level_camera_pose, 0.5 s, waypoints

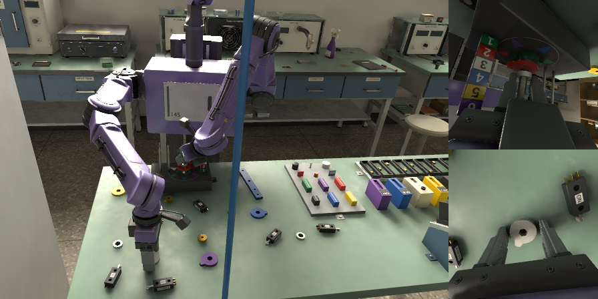R -150 684 614, 0 100 0, 2 0 -100, 55. L -102 607 960, -43 70 56, -78 1 -62, 24. Base. Camera 698, 3 51 86, 100 -5 0
R462671404500600500502500400055 L474652490457570556422501438024 B500500500

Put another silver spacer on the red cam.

R462671404500600500502500400015 L475653490456571556422501438036
